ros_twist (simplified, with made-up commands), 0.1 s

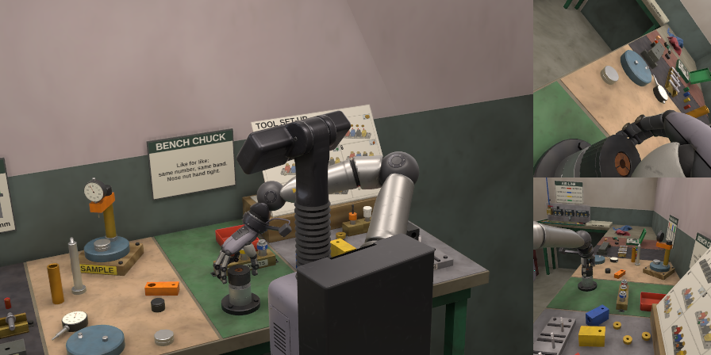R 385 -21 82, 0 -1 -100, 19 98 -1, 64, tips 13 1 105, 20 77 105, 6 77 105, -8 34 55. Base. Camera -961 700 867, 81 -48 -34, -53 -85 -4

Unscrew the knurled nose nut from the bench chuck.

twist: {linear: {x: 0.000, y: 0.000, z: 0.000}, angular: {x: 0.02, y: 0.03, z: -0.75}}
gripper: {position: 0.064}
thumb: {thumb_x: 0.000, thumb_y: 0.000, thumb_z: 0.000}
index: {index_x: 0.000, index_y: 0.000, index_z: 0.000}
middle: {middle_x: 0.000, middle_y: 0.000, middle_z: 0.000}
ring: {ring_x: 0.000, ring_y: 0.000, ring_z: 0.000}
cmd_vel: {linear: {x: 0.000, y: 0.000}, angular: {z: 0.00}}
